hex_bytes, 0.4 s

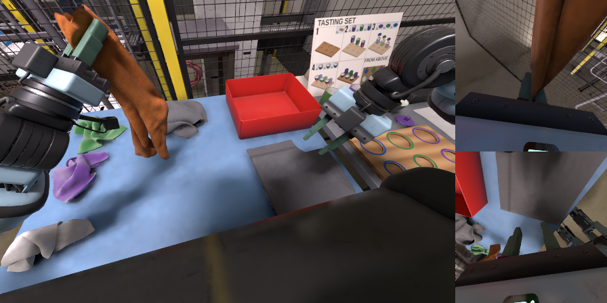R 223 297 239, -34 94 -1, 63 22 -74, 39. L -221 88 313, 35 -41 84, -92 1 39, 4. Base. Head -14 54. Camera 499, 0 81 58, 100 0 0

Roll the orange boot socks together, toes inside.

800800800800800800A427C089A7767B980381EFFF7FD7CC7AC800800
